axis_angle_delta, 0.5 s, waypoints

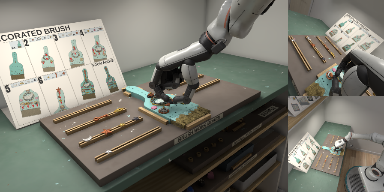R 451 -335 864, 10 5 -99, 99 5 10, 1, tips 25 51 155, 25 82 157, 9 64 89, -14 61 80, -31 59 72. Base. Camera 183 320 1205, 44 -80 -41, -89 -46 -4

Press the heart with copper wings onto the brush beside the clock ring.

position: -0.1 -2.4 -0.8; rotation: -0.03 0.01 -1.00 15.5; gripper: 0.0; thumb: 0.1 1.2 -0.6; index: 0.2 -1.2 -0.6; middle: 0.0 -0.1 0.1; ring: 0.0 0.0 0.0; little: 0.1 0.0 0.0
base: 0.0 0.0 0.0
